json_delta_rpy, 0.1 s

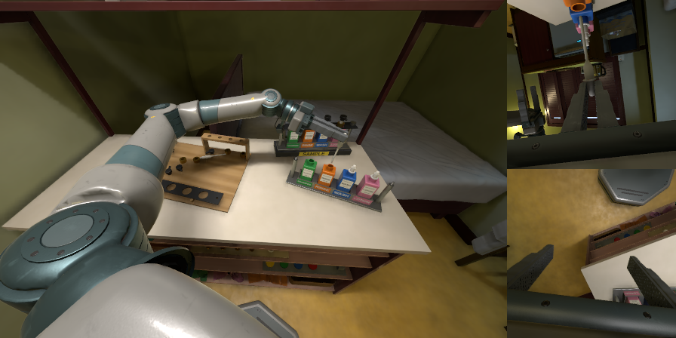R 438 -283 258, 0 0 -100, 0 100 0, 128. L 664 68 252, 18 -95 -25, 98 18 0, 13. Base. Head 34 44. Camera 123 46 553, 59 40 -70, 56 -83 0

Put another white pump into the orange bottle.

{"left": {"position": {"x": 0.0, "y": 0.2, "z": -17.0}, "rotation": {"roll": -0.8, "pitch": 0.2, "yaw": 0.0}, "grip": 0.00}}
